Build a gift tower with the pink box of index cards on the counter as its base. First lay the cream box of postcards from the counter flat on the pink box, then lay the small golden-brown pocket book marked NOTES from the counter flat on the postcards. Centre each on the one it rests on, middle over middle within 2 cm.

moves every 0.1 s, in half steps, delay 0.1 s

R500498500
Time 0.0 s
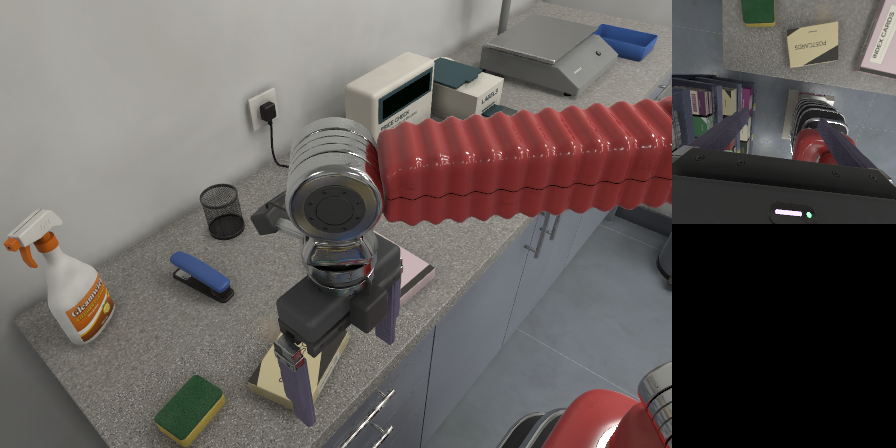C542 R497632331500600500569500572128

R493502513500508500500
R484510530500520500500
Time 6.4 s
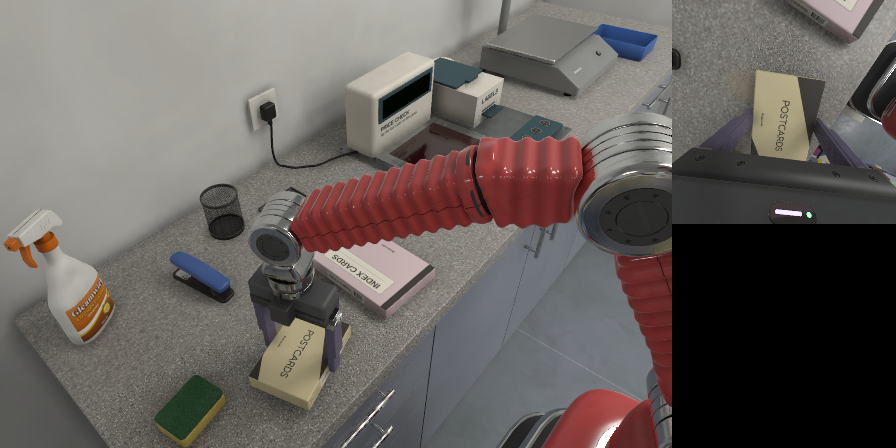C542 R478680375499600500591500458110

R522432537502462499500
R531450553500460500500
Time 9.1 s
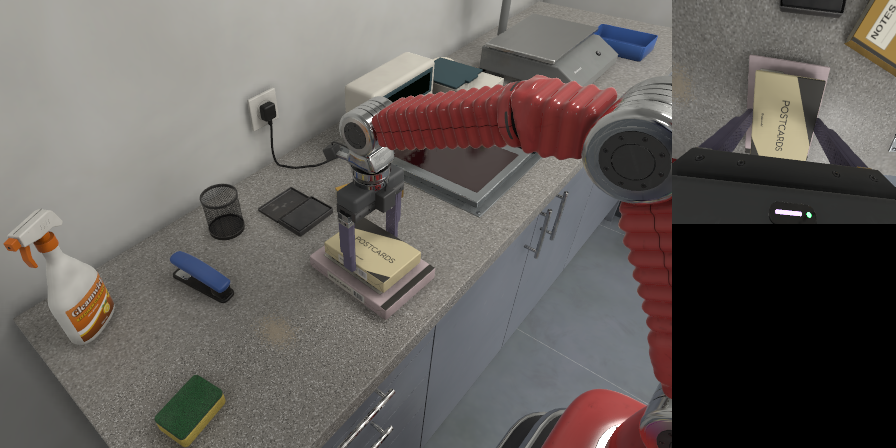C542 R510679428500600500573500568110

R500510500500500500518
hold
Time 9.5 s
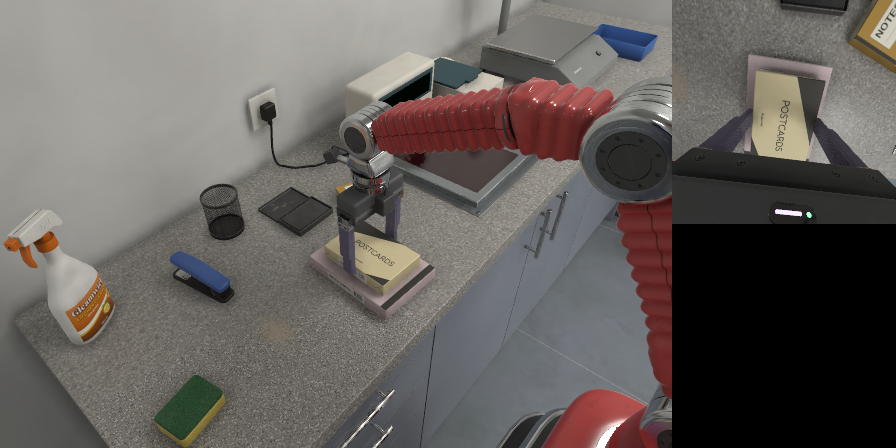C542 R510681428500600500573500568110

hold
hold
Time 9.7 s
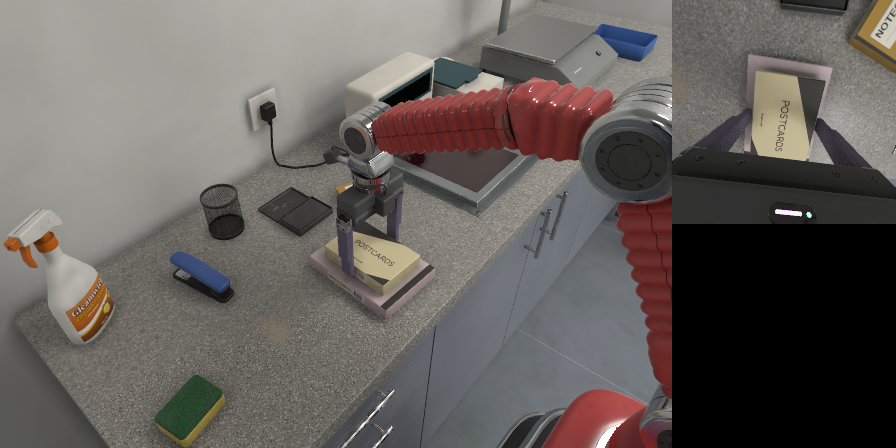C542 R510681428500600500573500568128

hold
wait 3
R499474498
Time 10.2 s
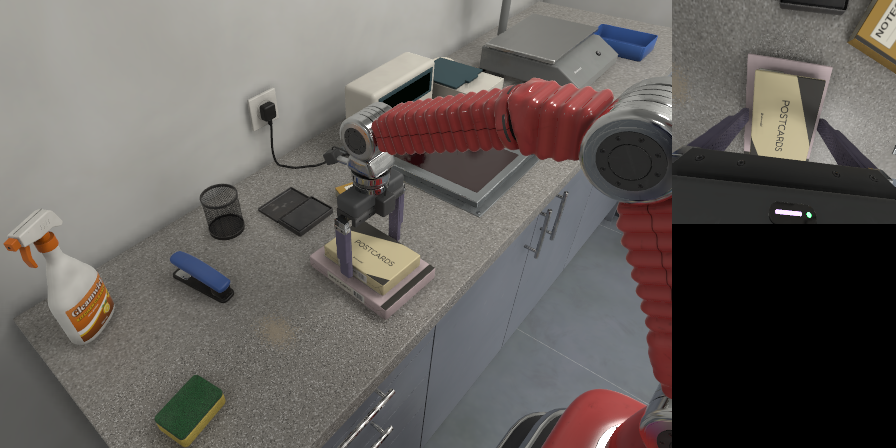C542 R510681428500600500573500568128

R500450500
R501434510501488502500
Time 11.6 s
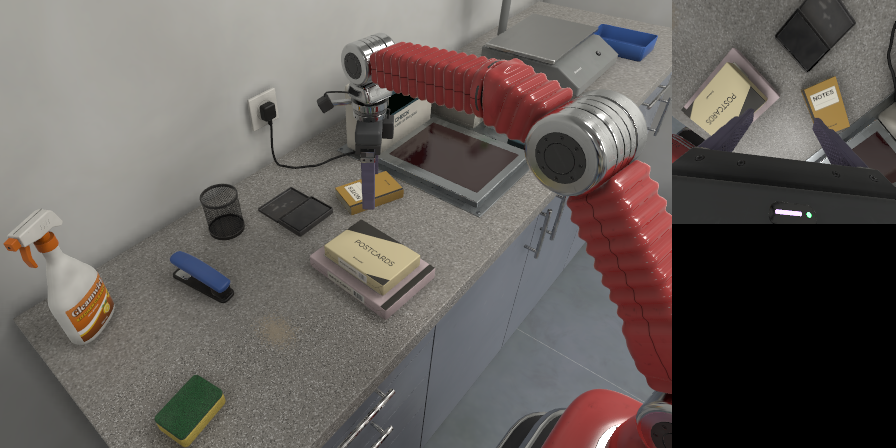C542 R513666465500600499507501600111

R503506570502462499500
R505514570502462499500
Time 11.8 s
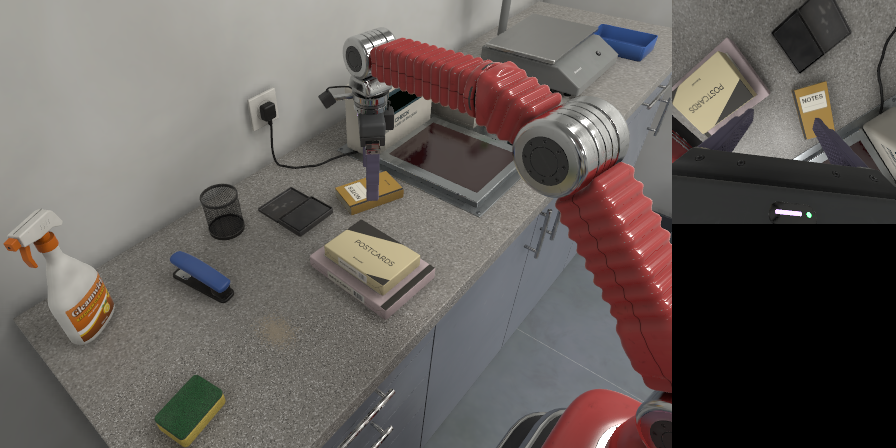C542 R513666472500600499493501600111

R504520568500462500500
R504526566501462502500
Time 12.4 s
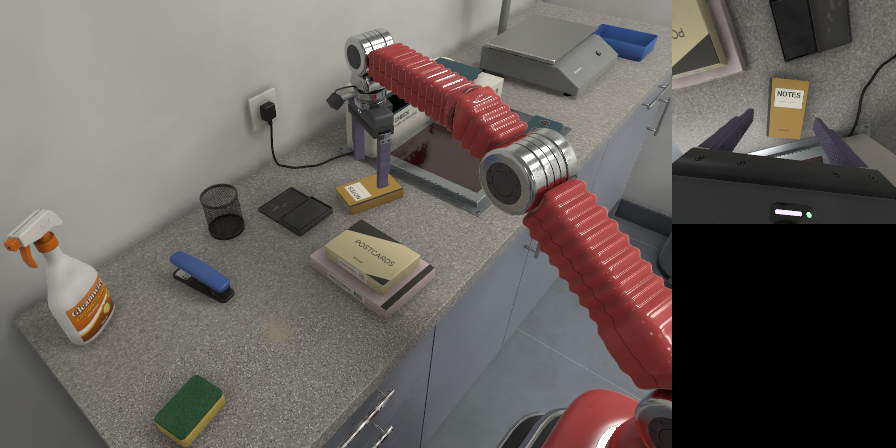C542 R514675489500600500460500592111

R500504508
hold
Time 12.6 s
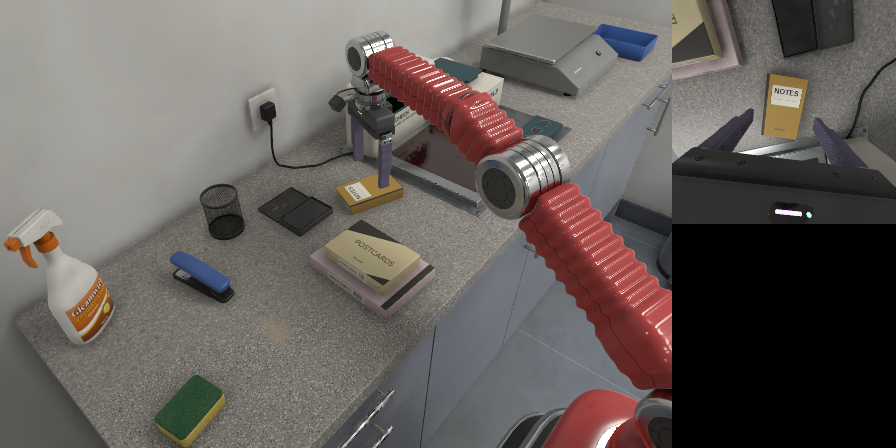C542 R514676491500600499458500591111

hold
hold
R495518497
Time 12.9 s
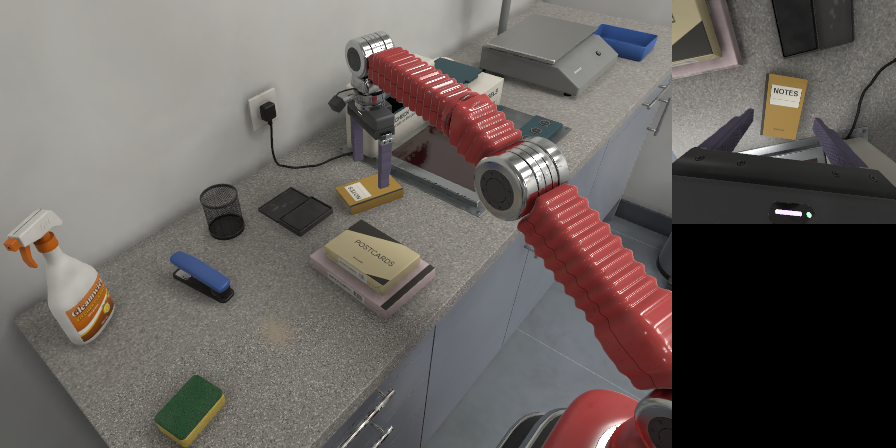C542 R514676491500600500458500591111

R491540497502502499500
R491550497
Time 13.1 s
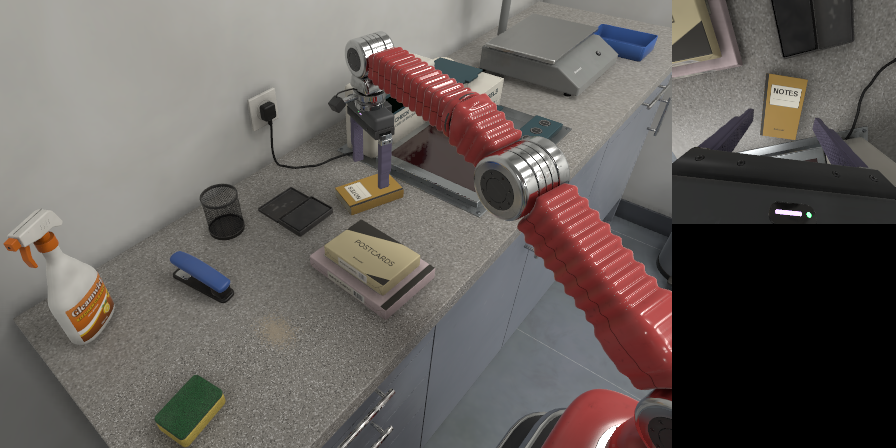C542 R513678490500600500458500591111

R495544497
R500536500
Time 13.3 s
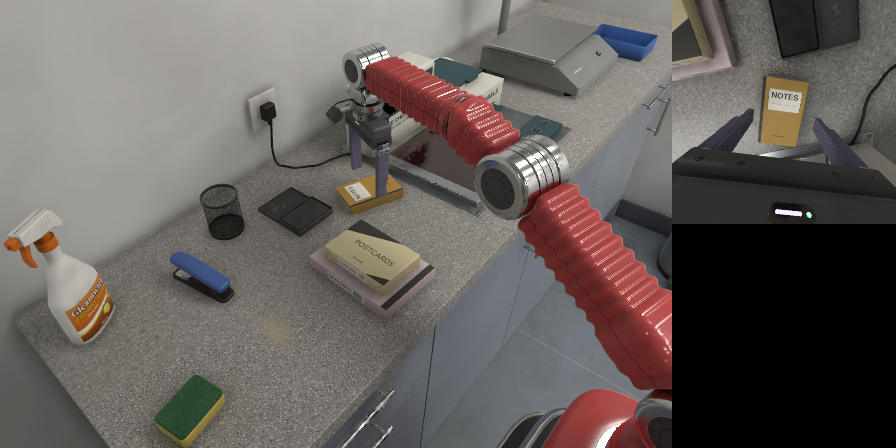C542 R512683490500600500459500591111

R500526500
R500512500
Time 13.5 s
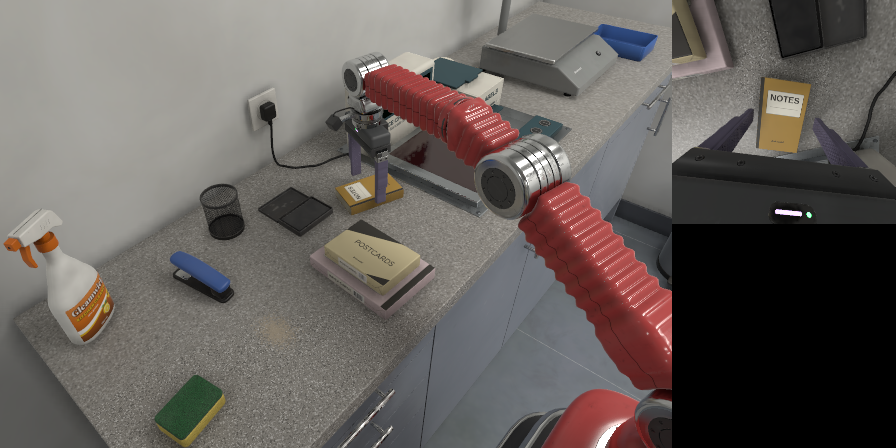C542 R512687490500600500459500591111

hold
hold
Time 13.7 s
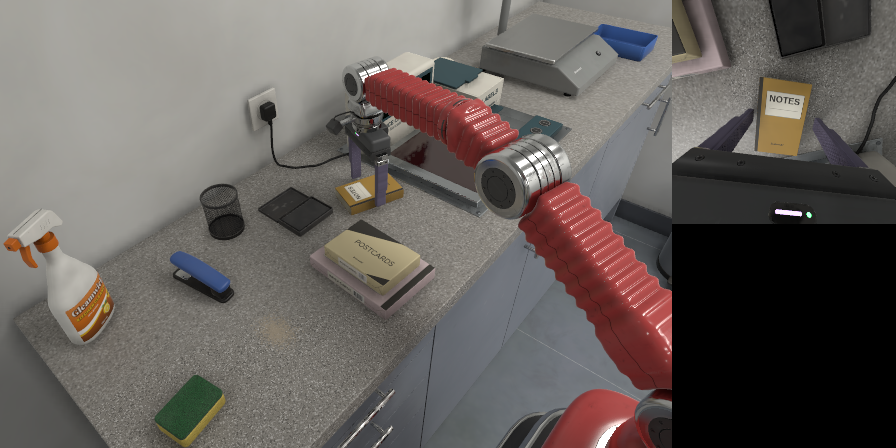C542 R512688490500600500459500591111

R502498499500500500469
R502498499
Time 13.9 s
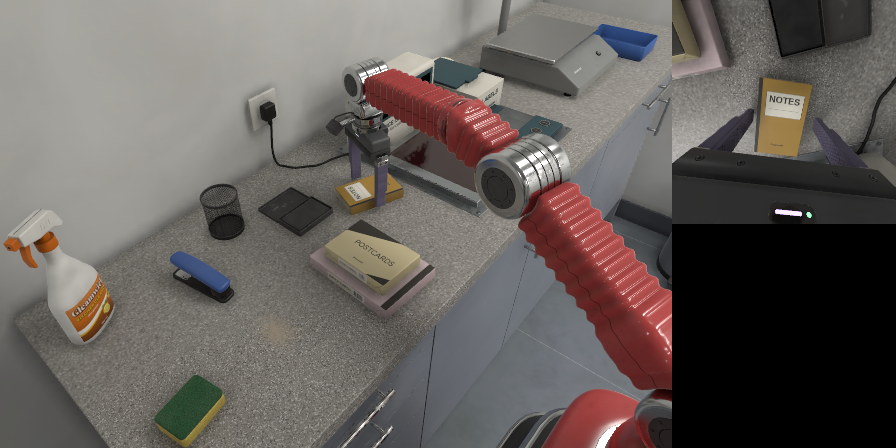C542 R512688490500600500459500591111

hold
hold
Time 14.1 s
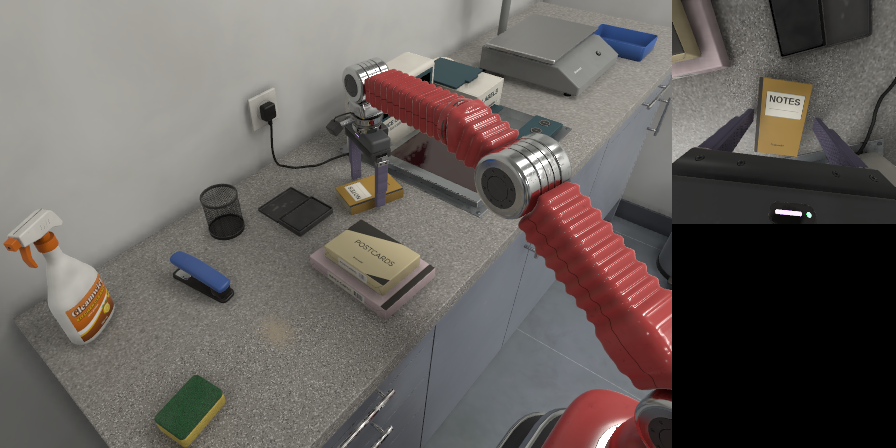C542 R512688490500600500459500591101

hold
hold
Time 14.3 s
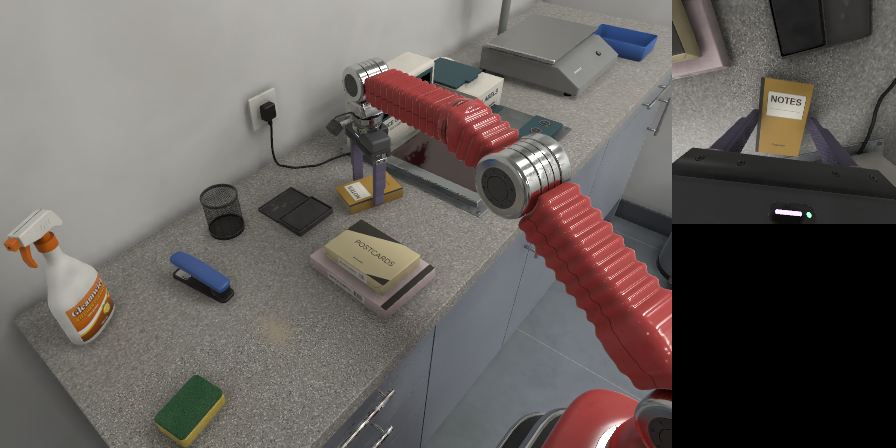C542 R512688490500600500459500591085

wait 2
R500498500500500500493
R500498500500500500504
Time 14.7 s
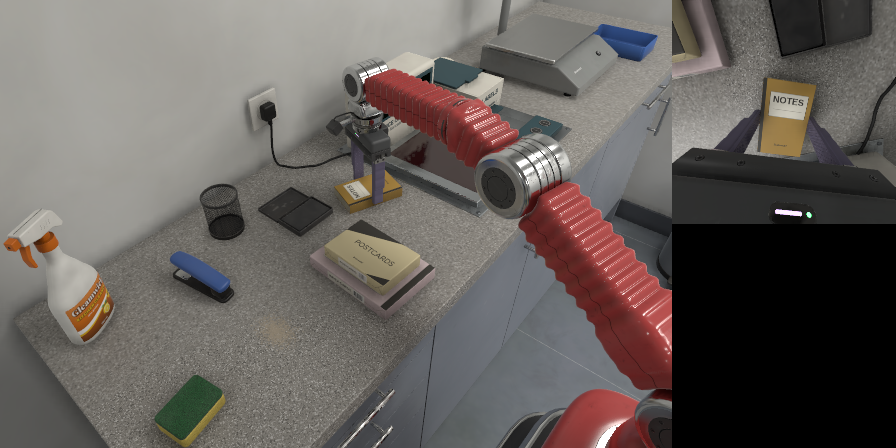C542 R512688490500600500459500591085

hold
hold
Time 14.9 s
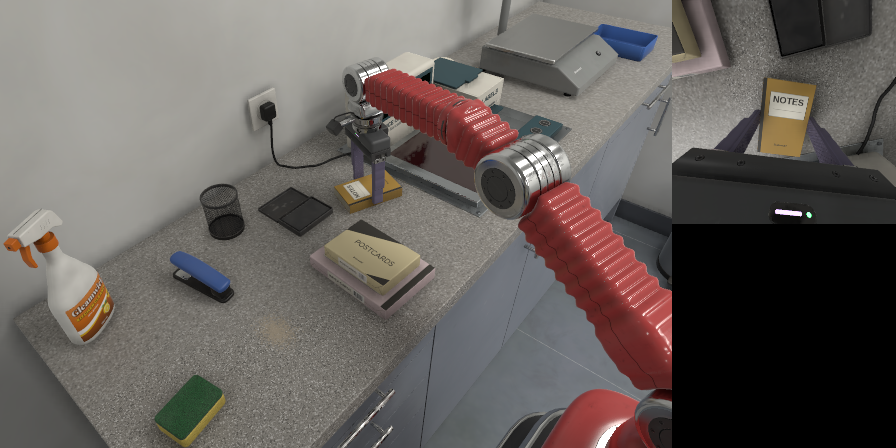C542 R512688490500600500459500591085

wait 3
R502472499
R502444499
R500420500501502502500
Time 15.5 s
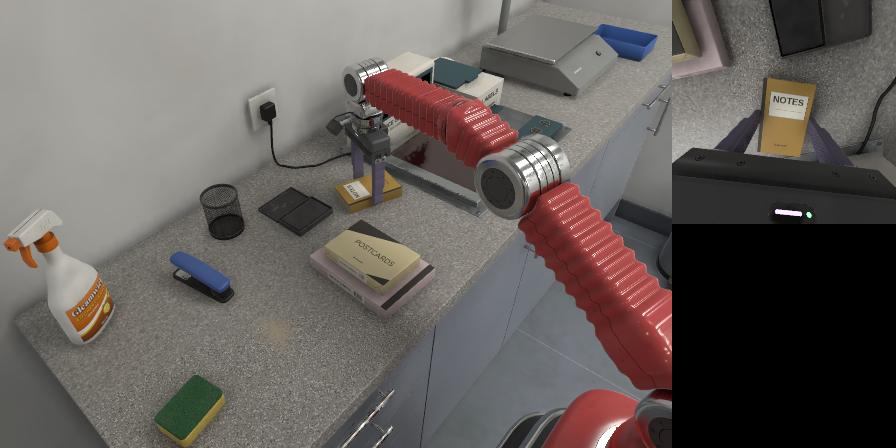C542 R512686490500600500459500591085

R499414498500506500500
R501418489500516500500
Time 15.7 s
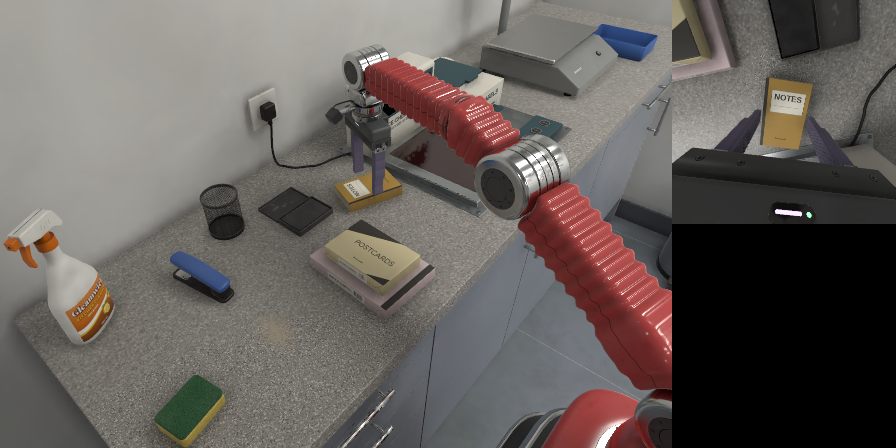C542 R512678490500600500460499592085

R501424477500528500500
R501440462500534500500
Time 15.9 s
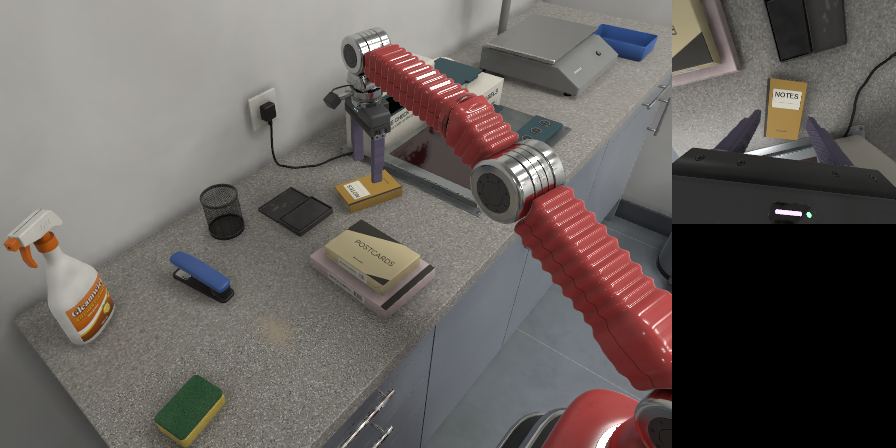C542 R512670489500600501466499594079

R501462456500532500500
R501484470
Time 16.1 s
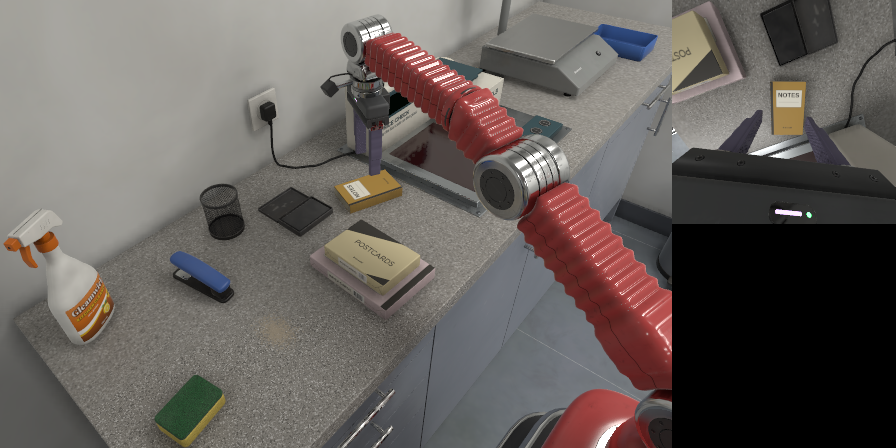C542 R512664485500600501478499597079

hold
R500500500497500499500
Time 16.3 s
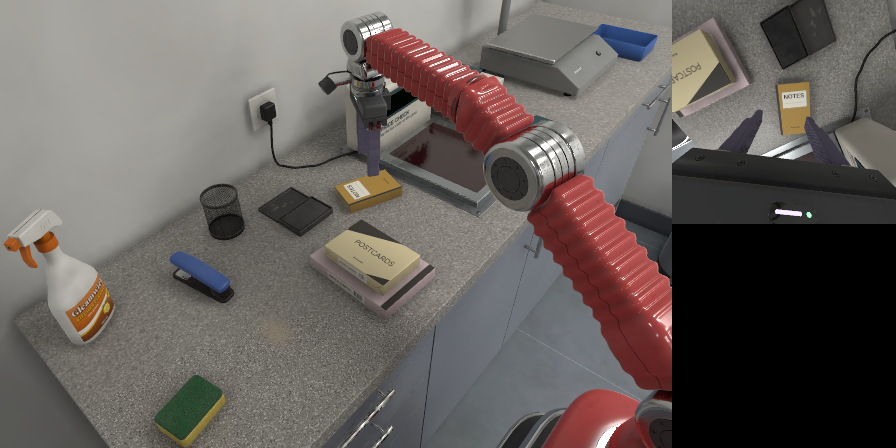C542 R512663483500600501483499598079

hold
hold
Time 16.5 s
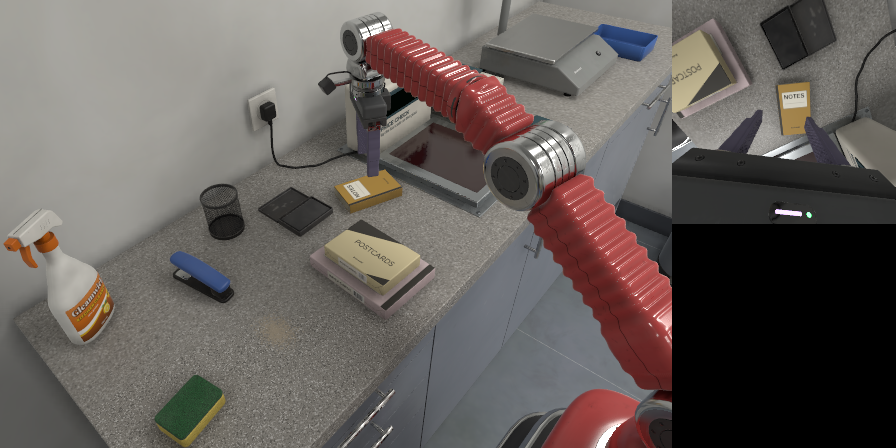C542 R512663483500600500483500598079

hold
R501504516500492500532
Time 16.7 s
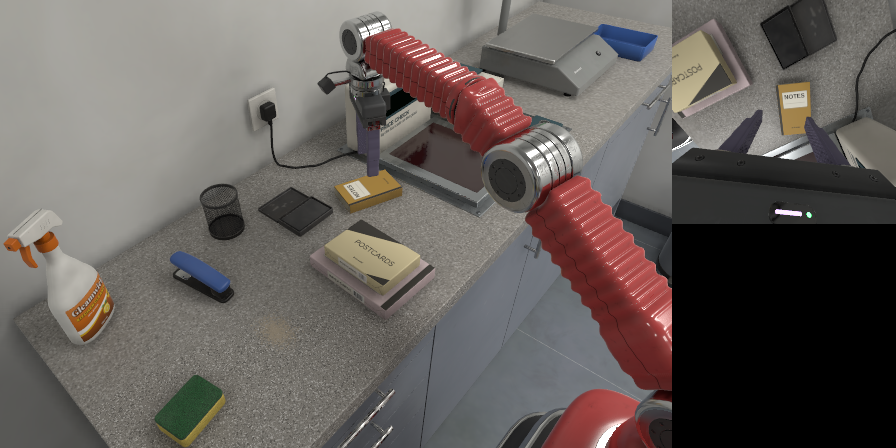C542 R512663483500600500483500598079

R503510535500482500500
R502528541500476500500
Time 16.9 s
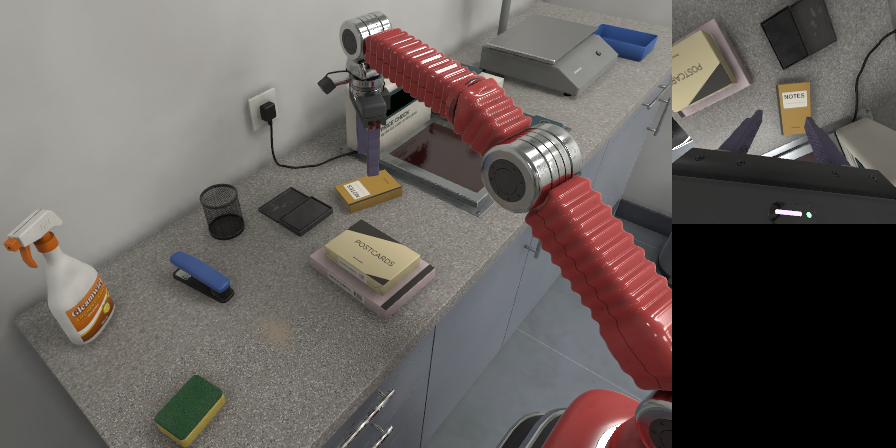C542 R512664485500600500479500598079

R503542535500472500500
R504546526500474500500
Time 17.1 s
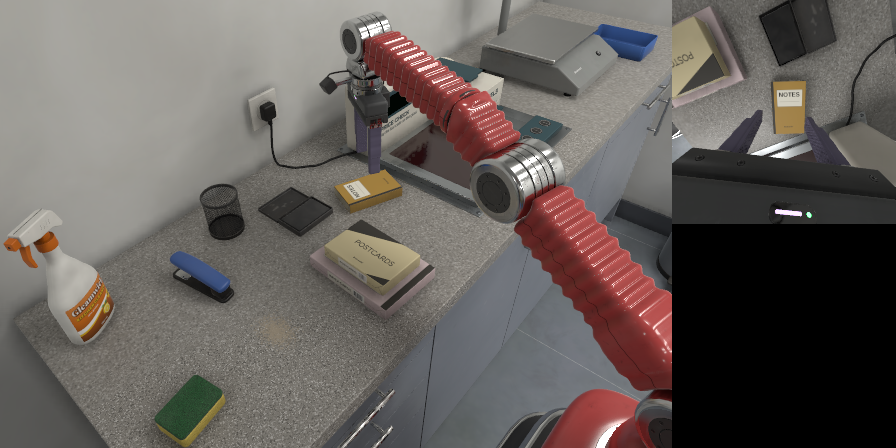C542 R512667489500600500471500596084

R503544518500478500500
R500526506501486502500
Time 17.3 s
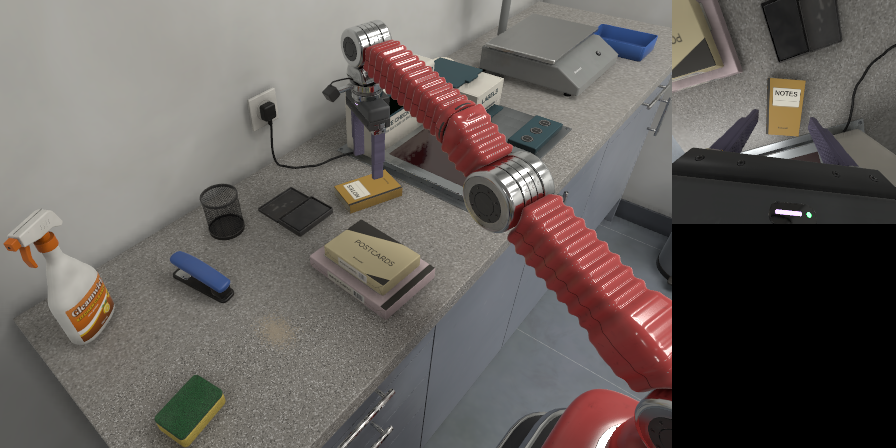C542 R513672491500600500462500593102

R499512503
R501500502
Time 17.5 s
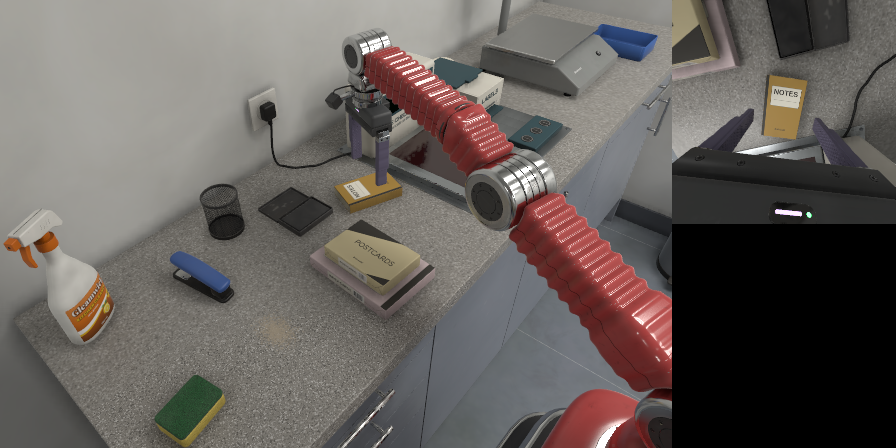C542 R513675492500600500458500591111

hold
hold
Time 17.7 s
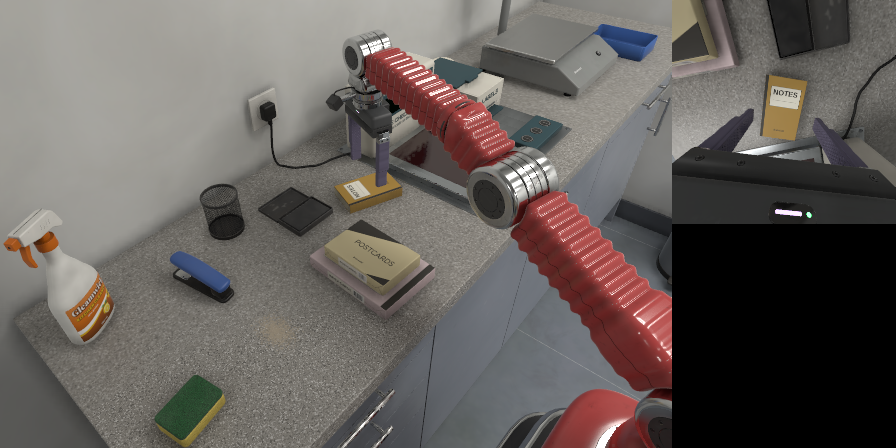C542 R513675492500600500458500591111

R500498500
hold
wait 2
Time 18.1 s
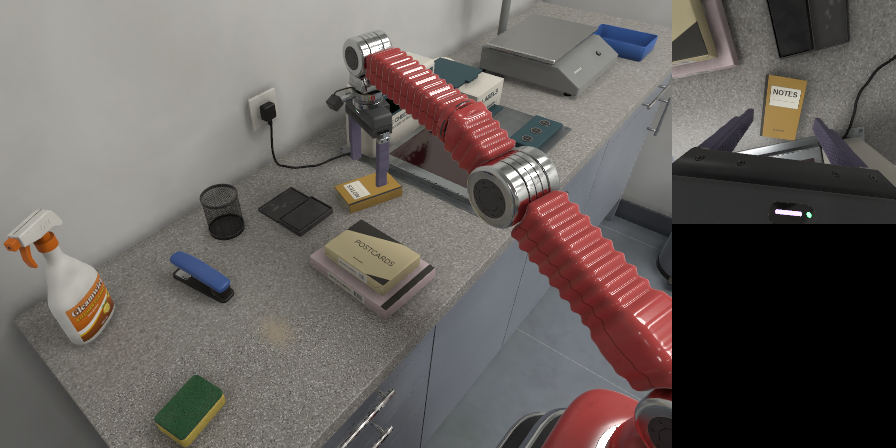C542 R513675492500600500458500591111

R496518495500502500500
R494538494499502498500
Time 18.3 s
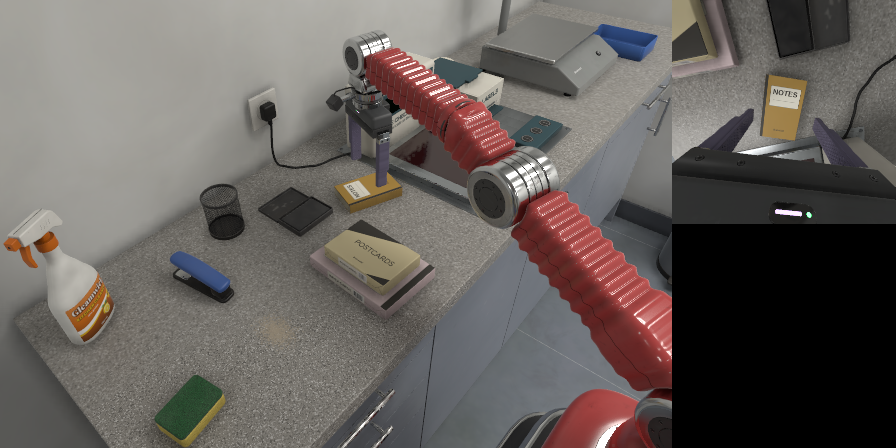C542 R513677492500600500459500591111

R494548494
R497546499
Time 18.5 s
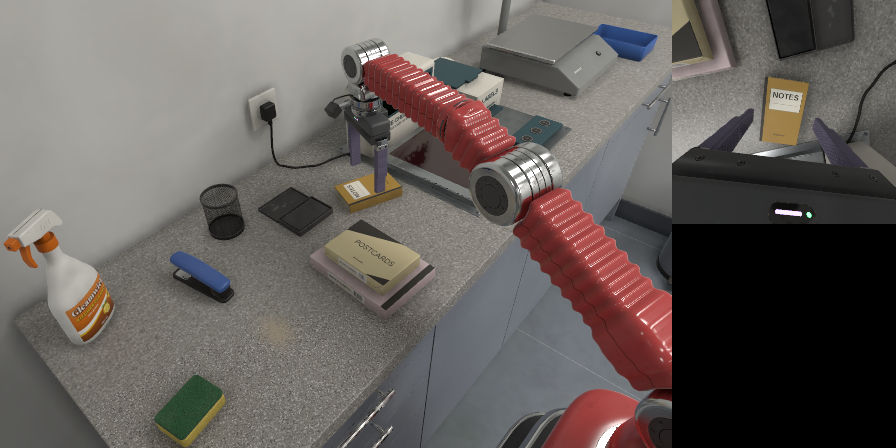C542 R512682491501600500459501591111

R500534500
R500524500
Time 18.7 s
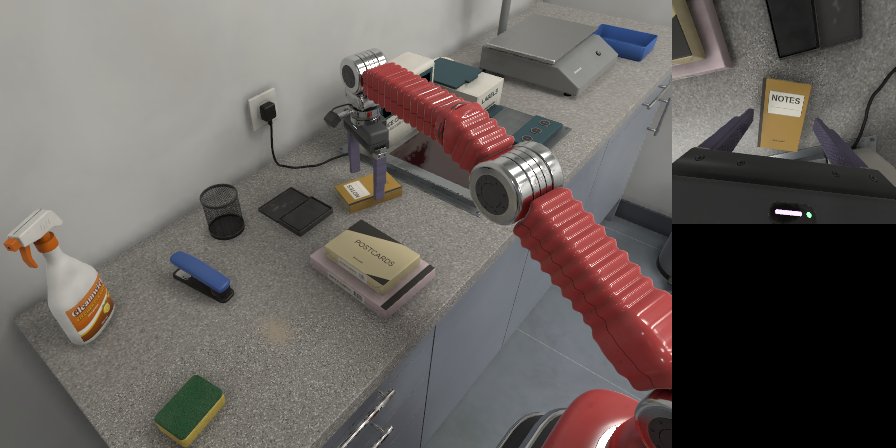C542 R512686491501600500459501591111

R502512499
hold
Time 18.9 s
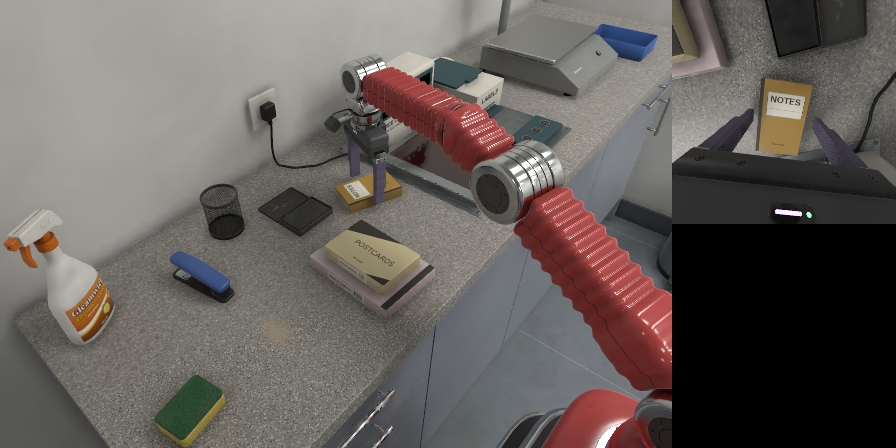C542 R512688491501600500459501591111

hold
R500496500500500500469
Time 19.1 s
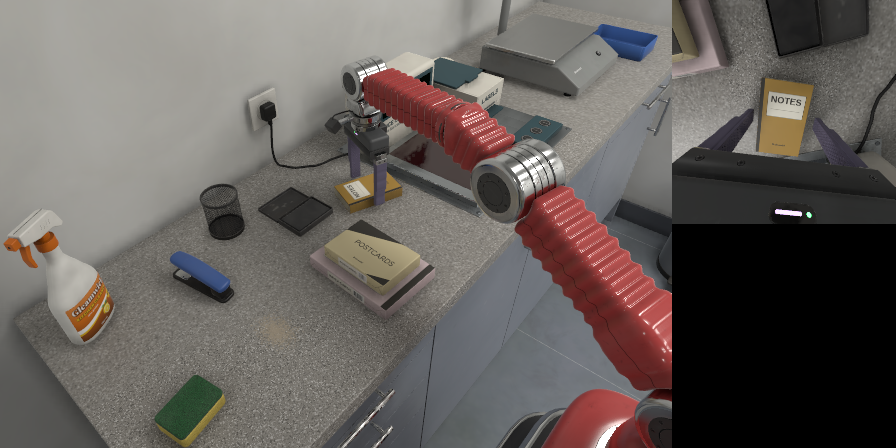C542 R512688491500600500459500591111

hold
hold
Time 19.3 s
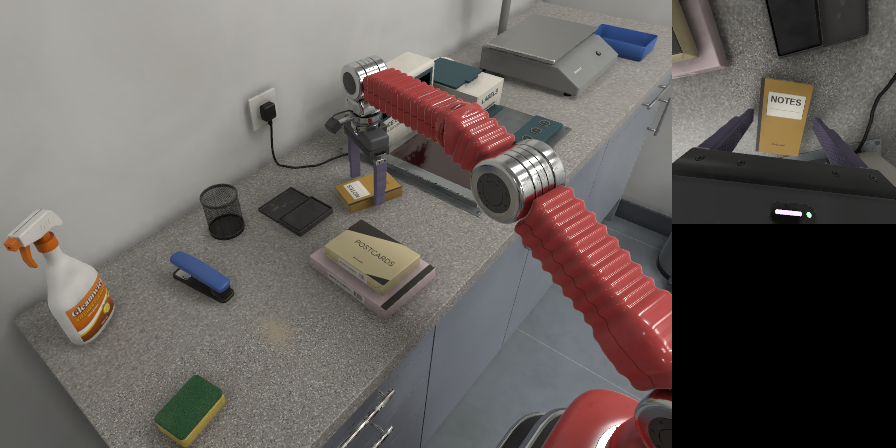C542 R512688491501600500459501591111

hold
hold
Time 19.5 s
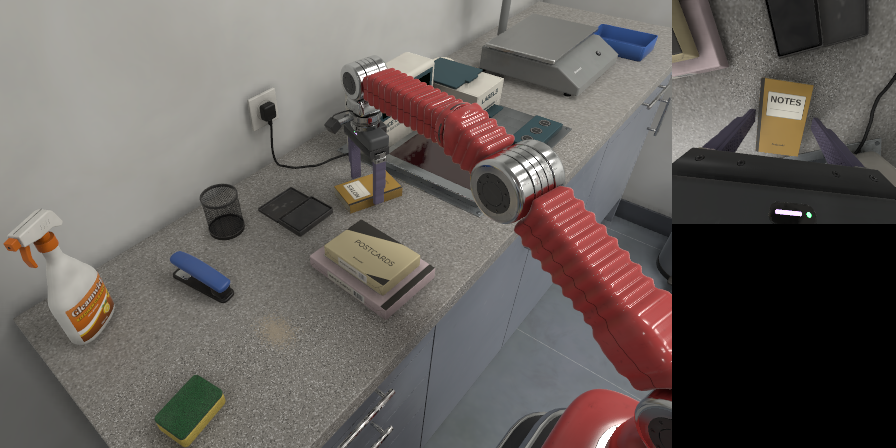C542 R512688491501600500459501591095

hold
hold
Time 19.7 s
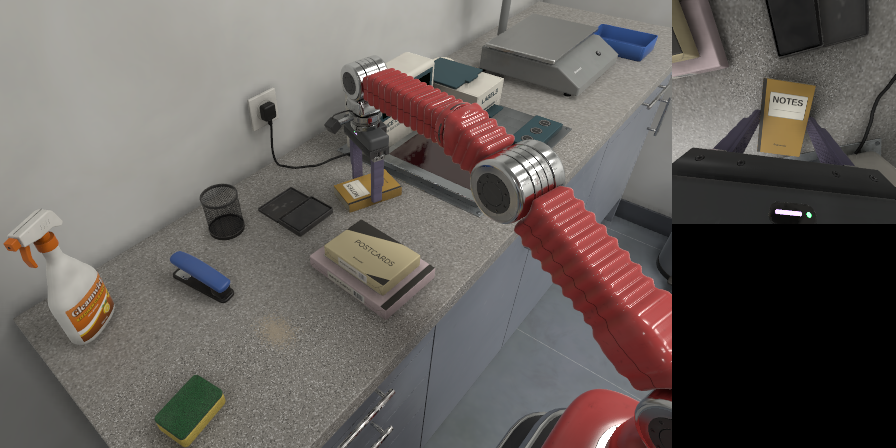C542 R512688491501600500459501591085

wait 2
R500498500500500500493
R500498500500500500504
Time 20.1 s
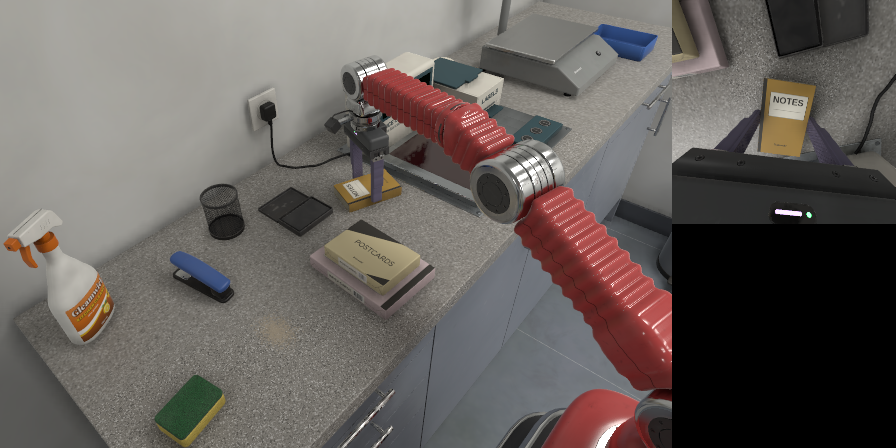C542 R512688491501600500459501591085

hold
hold
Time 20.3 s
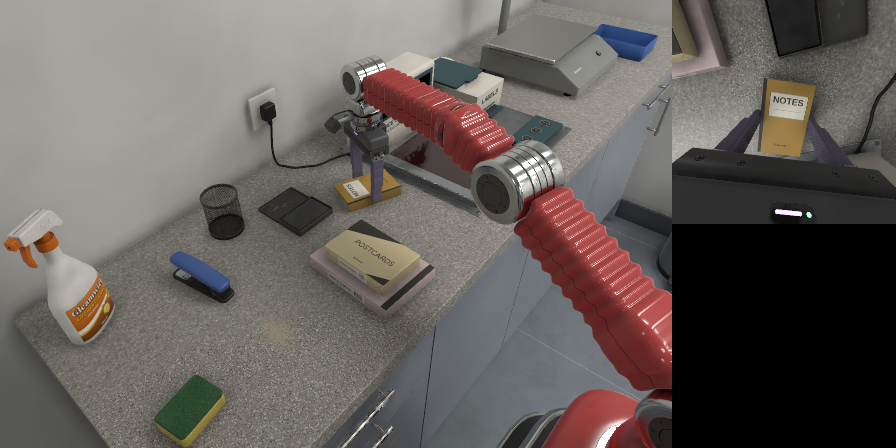C542 R512688491501600500459501591085

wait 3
R502472499
R502448499
R502434499501502502500
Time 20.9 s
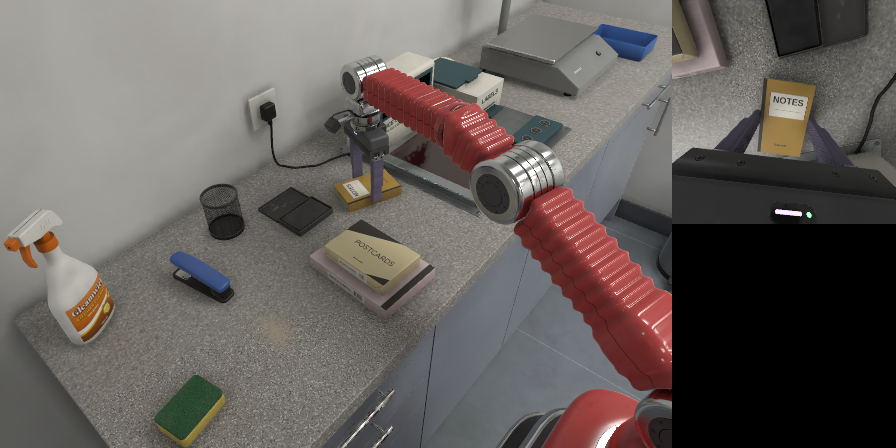C542 R512685491501600500459501591085

R499440498500504500500
R499444498500506500500
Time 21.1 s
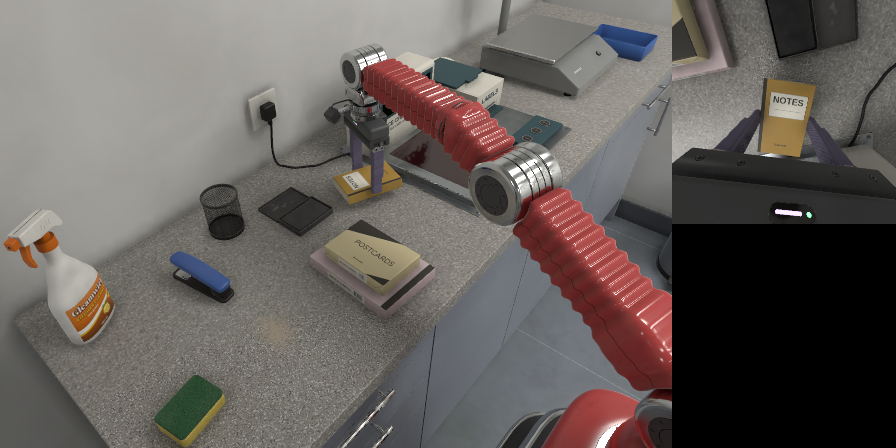C542 R512679491500600500460500592085

R501456496500506500500
R505472496
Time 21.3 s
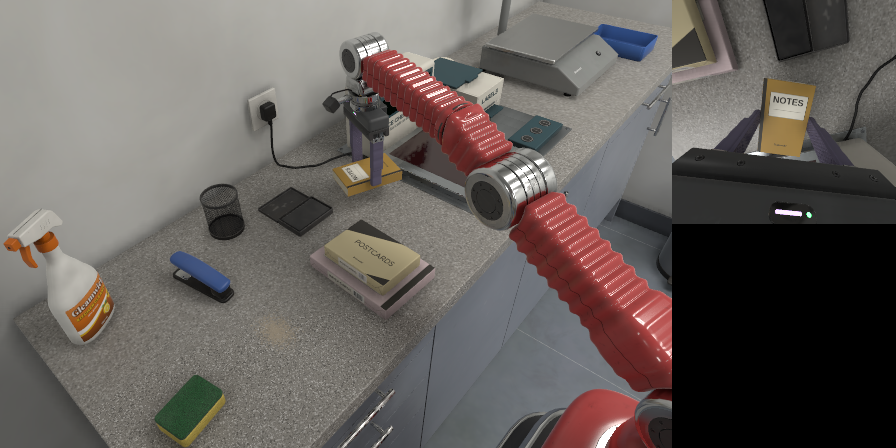C542 R512674491500600500462500592085

hold
hold
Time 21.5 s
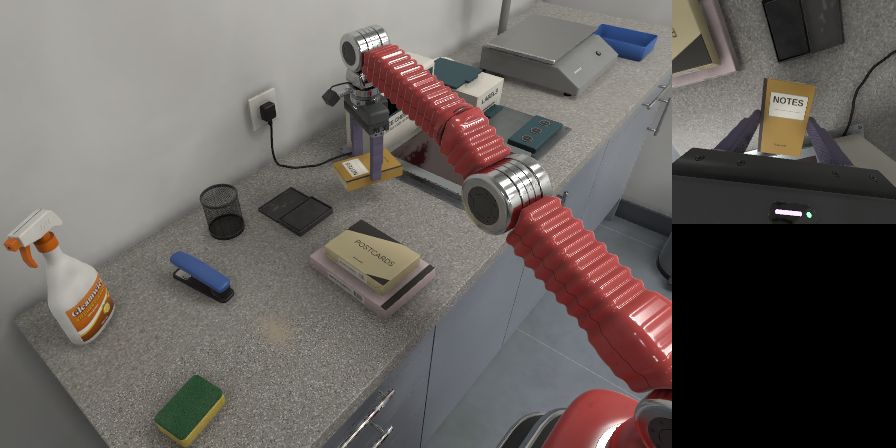C542 R512672491500600500463500593085

hold
hold
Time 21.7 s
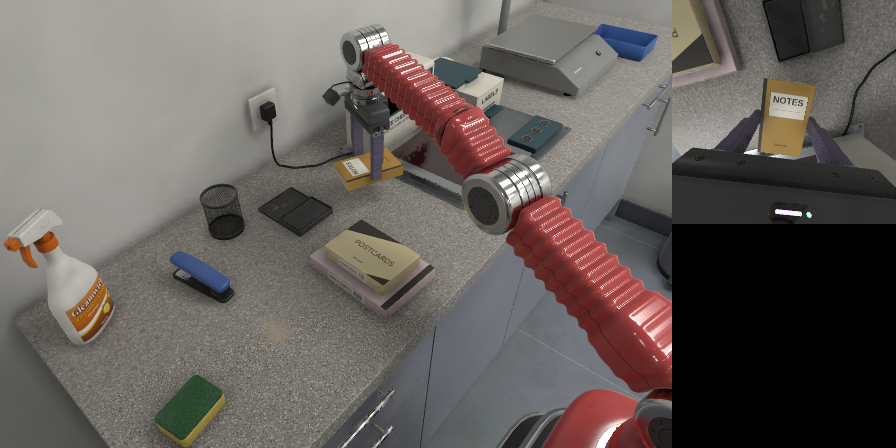C542 R512672491500600500463500593085

R498490494500504500500
R500486485500508500500
R500484479500510500500
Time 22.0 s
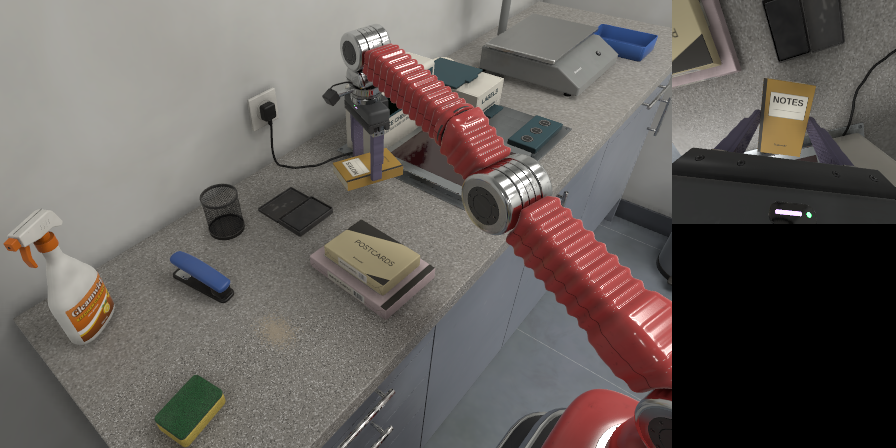C542 R512671490500600500464500593085

R501482477500510500500
R500486481500510500500
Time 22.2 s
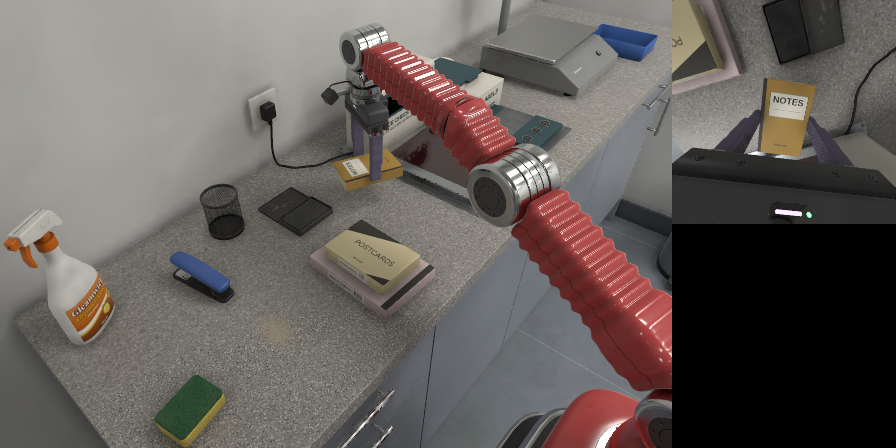C542 R512670488500600500468500595085

R500482475500514500500
R501474458500524500500
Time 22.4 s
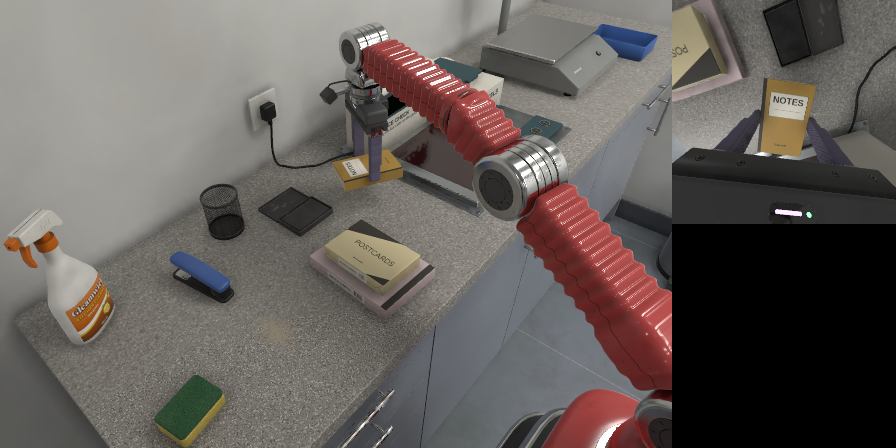C542 R512669486500600500471500596085

R499468437500534500500
R500470427500540500500
